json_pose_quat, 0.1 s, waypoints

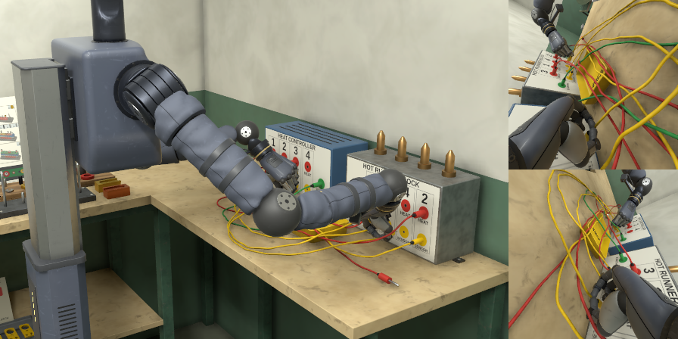R 611 -291 896, 44 -1 -90, 1 100 0, 0, tips 17 39 107, 19 52 109, 6 45 62, -10 43 55, -22 42 50. L 585 104 892, 44 6 -90, -13 99 1, 0, tips 17 -39 106, 19 -51 108, 6 -45 65, -10 -42 58, -22 -41 53. Base. Camera -403 -1475 1542, 46 84 -29, 87 -49 0
{"right": {"position": [0.611, -0.291, 0.896], "rotation": [0.226, 0.004, 0.974, -0.002], "gripper": 0.000, "thumb": [0.017, 0.039, 0.107], "index": [0.019, 0.052, 0.109], "middle": [0.006, 0.045, 0.062], "ring": [-0.010, 0.043, 0.055], "little": [-0.022, 0.042, 0.050]}, "left": {"position": [0.585, 0.104, 0.892], "rotation": [0.226, -0.063, 0.972, 0.019], "gripper": 0.000, "thumb": [0.017, -0.039, 0.106], "index": [0.019, -0.051, 0.108], "middle": [0.006, -0.045, 0.065], "ring": [-0.010, -0.042, 0.058], "little": [-0.022, -0.041, 0.053]}, "base": [0.000, 0.000, 0.000]}

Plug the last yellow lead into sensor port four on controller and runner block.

{"right": {"rotation": [0.227, 0.011, 0.974, -0.004], "thumb": [0.020, 0.056, 0.097], "index": [0.022, 0.036, 0.097], "ring": [-0.010, 0.043, 0.056]}, "left": {"position": [0.585, 0.105, 0.893], "thumb": [0.019, -0.054, 0.097], "index": [0.022, -0.037, 0.097], "middle": [0.006, -0.045, 0.064], "ring": [-0.011, -0.042, 0.057], "little": [-0.021, -0.042, 0.052]}}
